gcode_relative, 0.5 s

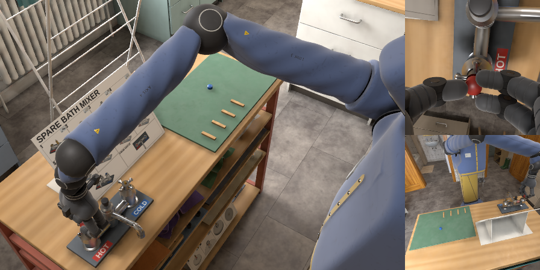R 778 316 128, 13 0 -99, -99 6 -13, 8, tips 0 -17 159, 15 13 160, -15 14 160. Base. Camera 175 694 1192, 33 -58 -74, -88 -48 -1

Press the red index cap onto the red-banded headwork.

G91 G1 X-0.4 Y-0.2 Z-9.1 A0.0 B0.0 C0.0 S0.0
